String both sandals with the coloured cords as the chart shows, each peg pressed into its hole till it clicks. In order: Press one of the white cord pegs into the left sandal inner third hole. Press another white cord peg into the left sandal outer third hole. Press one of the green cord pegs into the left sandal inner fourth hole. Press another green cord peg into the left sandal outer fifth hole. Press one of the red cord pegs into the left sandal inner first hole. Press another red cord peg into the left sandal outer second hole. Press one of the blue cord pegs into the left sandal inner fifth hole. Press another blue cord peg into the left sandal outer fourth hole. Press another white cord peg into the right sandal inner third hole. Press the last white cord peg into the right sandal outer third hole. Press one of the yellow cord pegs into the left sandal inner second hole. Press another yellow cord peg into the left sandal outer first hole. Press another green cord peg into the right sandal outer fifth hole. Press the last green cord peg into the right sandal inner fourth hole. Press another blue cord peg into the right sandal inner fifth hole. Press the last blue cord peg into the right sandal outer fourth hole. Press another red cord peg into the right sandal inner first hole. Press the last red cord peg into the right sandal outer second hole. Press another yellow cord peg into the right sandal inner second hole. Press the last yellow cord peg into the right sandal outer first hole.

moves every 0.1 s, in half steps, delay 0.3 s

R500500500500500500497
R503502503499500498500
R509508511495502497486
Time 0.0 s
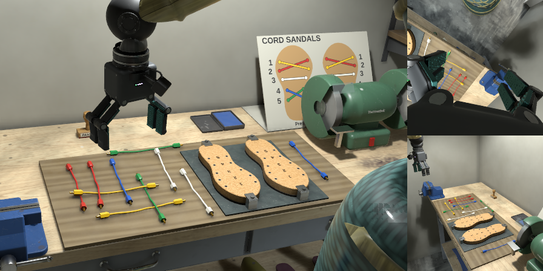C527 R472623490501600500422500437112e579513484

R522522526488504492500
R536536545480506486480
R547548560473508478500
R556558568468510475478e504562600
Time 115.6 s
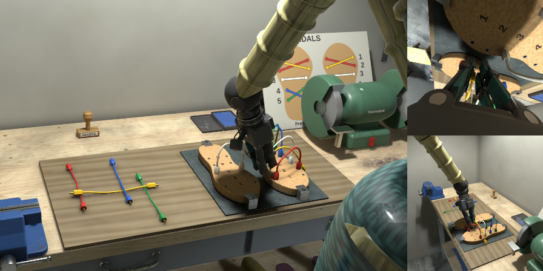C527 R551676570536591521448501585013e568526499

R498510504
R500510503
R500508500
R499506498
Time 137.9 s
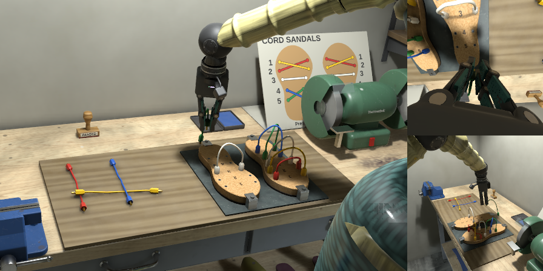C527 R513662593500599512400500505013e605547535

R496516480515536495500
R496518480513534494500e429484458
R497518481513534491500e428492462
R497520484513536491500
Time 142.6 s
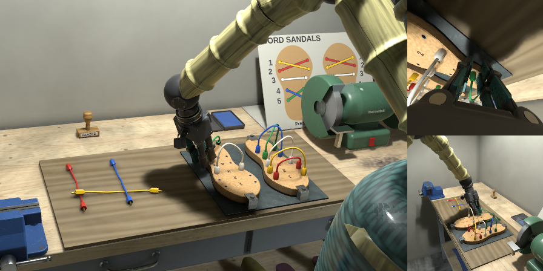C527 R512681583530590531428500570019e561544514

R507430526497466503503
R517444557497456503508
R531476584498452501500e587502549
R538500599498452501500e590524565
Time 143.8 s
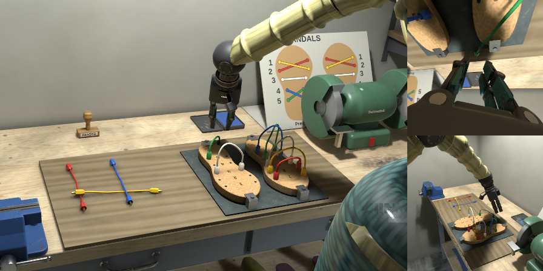C527 R524670616501593537400498507030e600546533

hold
hold
hold
hold
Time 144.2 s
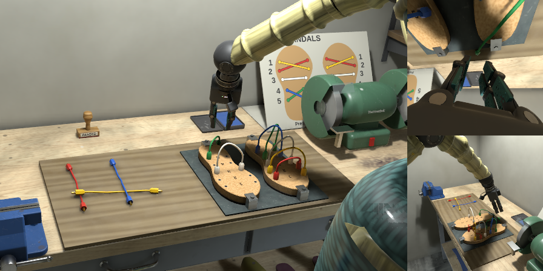C527 R524670616501593538400498507030e600547534

hold
R499500498
R497498497
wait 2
R500500500
hold
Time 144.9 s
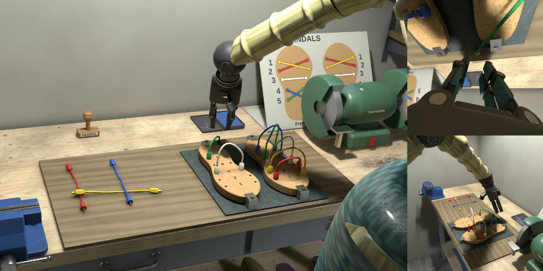C527 R524670616501592538400498507030e600547534

R500508503500498500497
R500520506501498502500
R501536510501498502496
R500548513e487528516
R500548513e487528516
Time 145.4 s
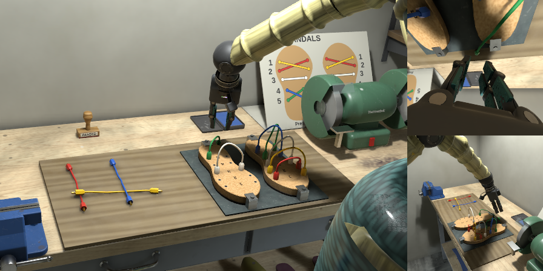C527 R523670616501592538400498506027e600547534

R499540508e488522513
R498528504e489516509
R498518501e493510504
R498510501e496506501
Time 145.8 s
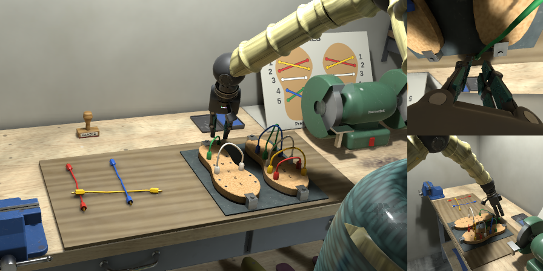C527 R524679619500592538400498506023e597552537

Re500502500
hold
hold
R502500499501500502477
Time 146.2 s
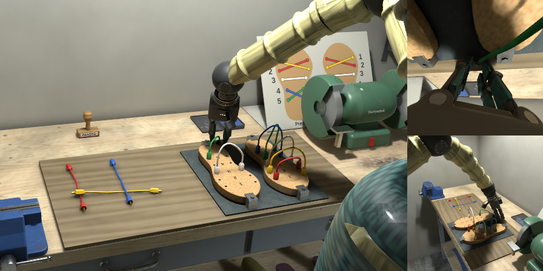C527 R524685620500592538400498505023e595555538

R500500500
hold
hold
hold
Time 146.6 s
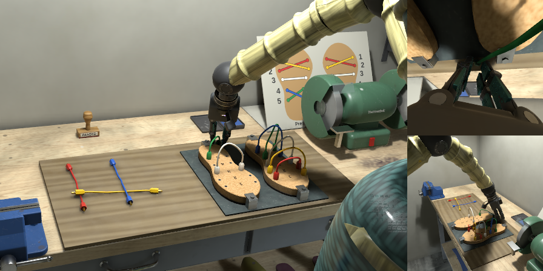C527 R524685620499592539400497505020e596555538

hold
R500490494497502500500
R501480492494508500500
R502466487487518500500
R504456483479530503500
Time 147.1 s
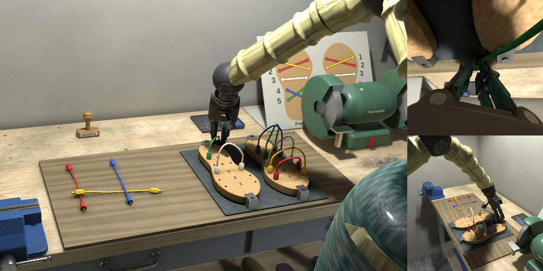C527 R524685620499592539400497506013e595555538

R507456478474536504500
R508462469471540506500e532504509
R511474461471542509500e539506511
R515484456471542512500
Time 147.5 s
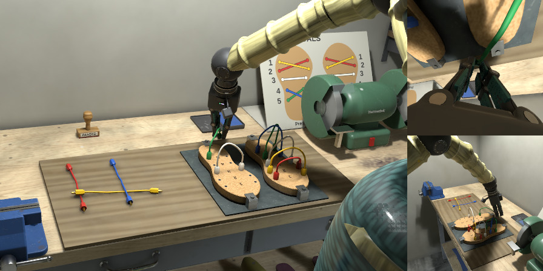C527 R524677617503596528403497522013e599554538

R516494452472542514500
R516500449473542515500
R519502446476540518500
R521504445476540521500e577504507
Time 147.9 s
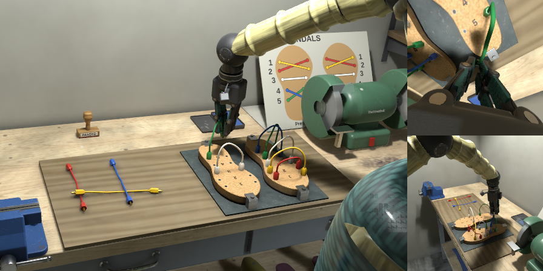C527 R527672608501600506414498552013e606554540

R521502445477542522500e585508506
R521506442479540521500
R518510445483534520500
R515512453487528519500
